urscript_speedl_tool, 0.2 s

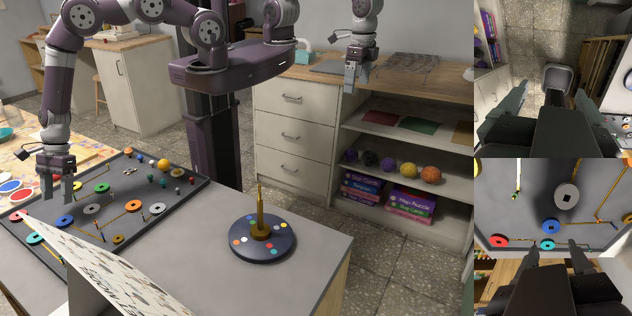R -532 526 711, -13 93 -36, 94 0 -33, 59. L 352 338 970, 0 100 0, -67 0 -74, 94. Base. Camera 621, -3 51 86, 100 6 0

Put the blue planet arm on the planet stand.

speedl(in_tool([0.025, -0.003, 0.060, 0.00, 0.00, 0.00]), a=5) # right
rq_move(94) # right
speedl(in_tool([0.000, 0.000, 0.000, 0.00, 0.00, 0.00]), a=5) # left
rq_move(0) # left
set_base([0.000, 0.000, 0.00])
